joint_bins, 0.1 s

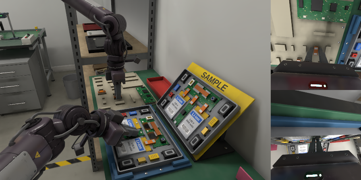R joints 15 19 -73 97 37 -45 26, 471 55 17, 77 26 -58, -30 95 3, 2. L joints 85 52 -114 89 -61 -3 -53, 472 305 11, 0 0 -100, 0 -100 0, 21. Torso joints 770. Base. Camera 358 -368 399, 24 85 -47, 96 -28 0

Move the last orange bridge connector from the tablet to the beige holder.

128 128 128 128 128 128 128 14 128 128 128 128 128 128 128 65 128 128 128 128
